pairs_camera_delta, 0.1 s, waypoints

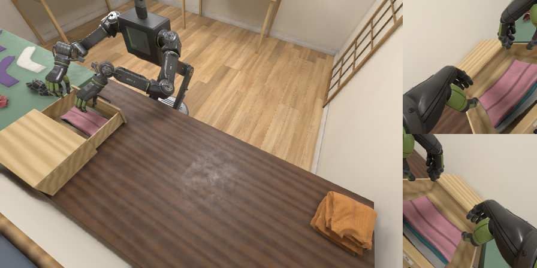R -733 -217 958, -12 78 61, -18 59 -79, 34, tips 15 22 125, 21 71 125, 4 71 125, -13 72 122, -27 73 109. L -574 -139 909, -26 70 67, 69 -35 64, 34, tips 15 -22 124, 21 -71 125, 4 -72 125, -12 -71 121, -27 -74 109. Base. Camera 886, 5 -56 -83

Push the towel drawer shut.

R: position x=+38 y=-33 z=+11 rotation rx=-5.8 ry=+0.8 rz=+3.3 thumb thumb_x=+0 thumb_y=+0 thumb_z=+0 index index_x=+0 index_y=+0 index_z=+0 middle middle_x=+0 middle_y=+0 middle_z=+0 ring ring_x=+0 ring_y=+0 ring_z=+0 little little_x=+0 little_y=+0 little_z=+0 | L: position x=+43 y=-31 z=+0 rotation rx=-0.8 ry=-1.6 rz=-0.2 thumb thumb_x=+0 thumb_y=+0 thumb_z=+0 index index_x=+0 index_y=+0 index_z=+0 middle middle_x=+0 middle_y=+0 middle_z=+0 ring ring_x=+0 ring_y=+0 ring_z=+0 little little_x=+0 little_y=+0 little_z=+0 | base forward=+0 left=+0 turn_left=+0.0
